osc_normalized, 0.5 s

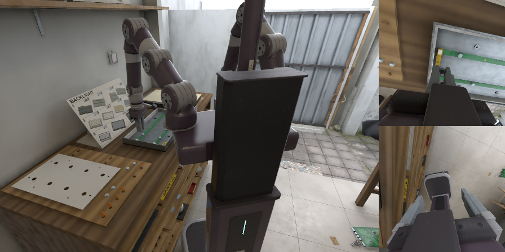R 335 -103 152, 0 0 -100, 0 -100 0, 94. L 350 365 98, -1 0 -100, 87 -49 -1, 14. Base. Camera -607 278 637, 85 -16 -50, -19 -98 -1

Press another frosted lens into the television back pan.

[-0.001, -0.002, 0.000, 0.000, 0.000, 0.000, -1.00, 0.650, -0.222, -0.015, 0.000, 0.000, 0.000, 0.99, 0.000, 0.000, 0.000]
